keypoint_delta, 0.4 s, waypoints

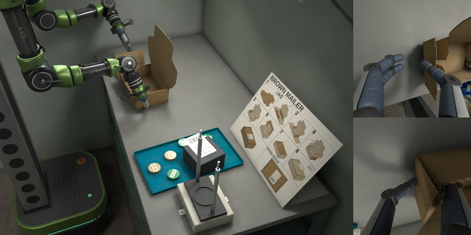R -136 990 1217, 19 94 29, -43 -19 88, 3, tips 0 5 143, 12 25 145, -12 26 145. L -244 913 1602, 43 87 -23, 23 -35 -91, 34, tips 0 26 145, 12 -25 147, -12 -25 146. Base. Camera 1814, 0 66 75, 100 0 0

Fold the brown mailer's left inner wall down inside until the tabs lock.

R500500500498499504502500496t500512493i500480492m500483493 L502517472512480475509499492t500506500i500494500m500494500 B500500500
